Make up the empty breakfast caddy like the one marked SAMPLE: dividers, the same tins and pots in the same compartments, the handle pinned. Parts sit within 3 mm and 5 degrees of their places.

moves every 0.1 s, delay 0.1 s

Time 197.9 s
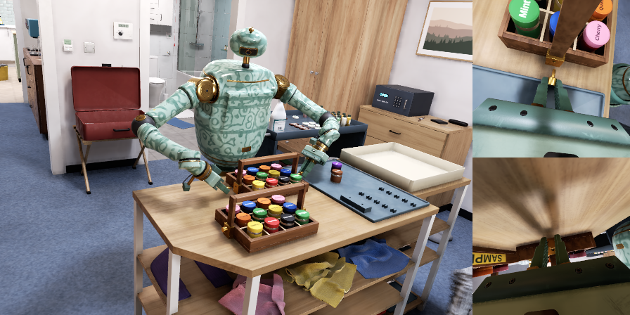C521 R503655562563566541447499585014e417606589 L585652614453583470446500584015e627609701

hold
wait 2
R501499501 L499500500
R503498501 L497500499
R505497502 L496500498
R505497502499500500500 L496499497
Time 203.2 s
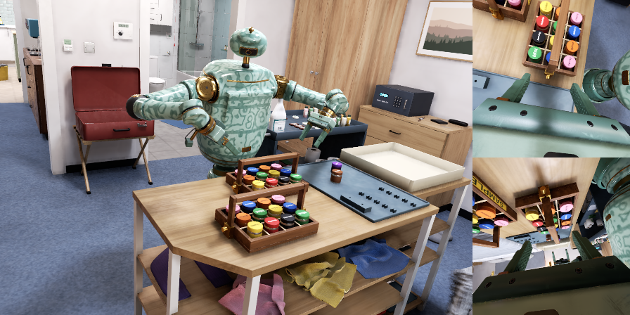C521 R504613561563567540447500585080e414586585 L586614614453583469446501584080e633588696

hold
hold
hold
hold
hold
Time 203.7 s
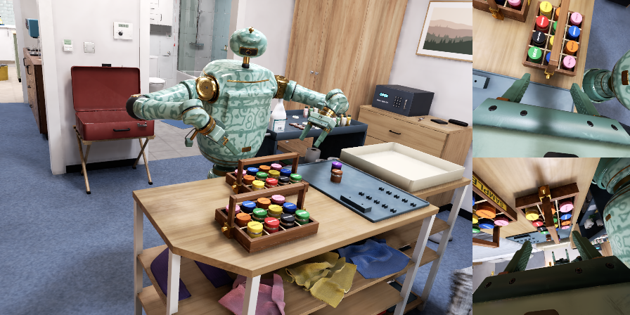C521 R504613561563567540447500585080e414586585 L586614614453583469446500584080e633588696

hold
hold
hold
hold
hold
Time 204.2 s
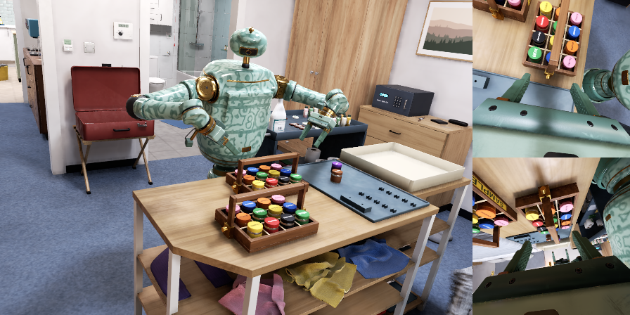C521 R504613561563567540447500585080e414586585 L586614614453583469446500584080e633588696

done
